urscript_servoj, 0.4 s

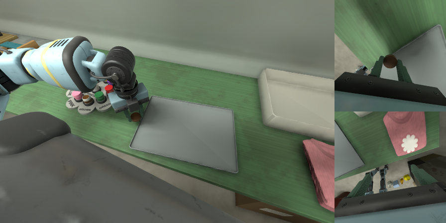R joints 146 65 -98 121 -69 100 -123, 394 -303 1084, 0 0 -100, 0 -100 0, 110. L joints 108 62 -86 128 -95 90 -61, 396 263 917, 0 0 -100, 79 -61 0, 36. Torso joints 416. Base. Head 25 52. Camera 177 32 1316, 56 26 -78, 42 -91 0
servoj([2.5483, 1.1349, -1.7151, 2.1189, -1.2043, 1.7398, -2.1421]) # right
rq_move(0) # right
servoj([1.8928, 1.0809, -1.5058, 2.2341, -1.6498, 1.5694, -1.0724]) # left
rq_move(172) # left
set_torso([0.416])
set_base([0.000, 0.000, 0.0000])
set_head([0.4352, 0.9018])

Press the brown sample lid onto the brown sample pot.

servoj([1.8656, 1.3411, -1.4590, 2.1605, -1.6221, 1.5569, -1.2276]) # left
rq_move(186) # left
